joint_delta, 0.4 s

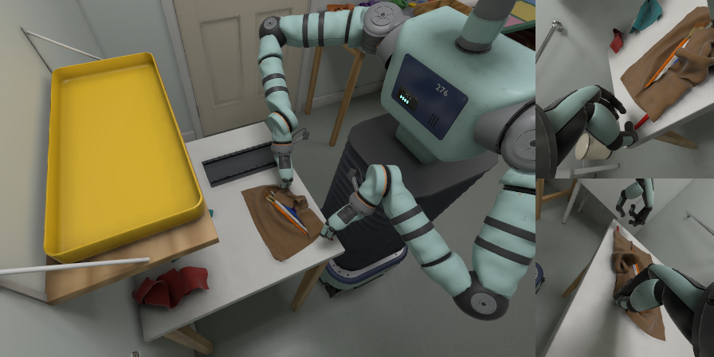R joints 73 57 -91 115 67 -34 24, 410 -80 13, 0 0 -100, 34 94 0, 0, tips 12 36 104, 18 40 105, 3 38 105. L joints 37 40 -58 134 58 -135 136, 369 124 37, 0 0 -100, -98 -21 0, 9, tips 14 -24 90, 15 -55 91, 5 -37 62. Torso joints 228. Base. Camera 676 337 709, -26 -53 -80, -91 40 3

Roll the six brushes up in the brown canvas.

R500500500499500500500500t503513495i499492496m501496498 L499503488488475528489501t500501500i500500500m501500500 B500500500
